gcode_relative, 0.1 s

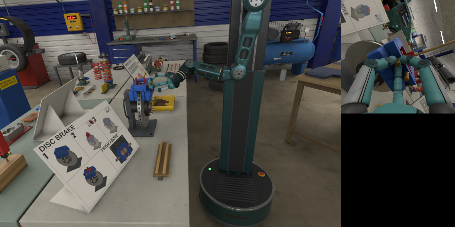R 199 -507 289, 30 -95 -12, -79 -32 53, 11, tips 0 -13 152, 12 7 152, -13 7 152. Base. Camera 1235 -139 656, -86 -22 -45, -22 97 -6

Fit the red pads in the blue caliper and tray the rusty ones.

G91 G1 X0.4 Y1.1 Z-0.3 A0.0 B0.0 C0.0 S14.1
M100 (thumb) 0.0 -1.1 0.0
M100 (index) 1.6 0.3 0.1
M100 (middle) -0.4 1.2 0.0
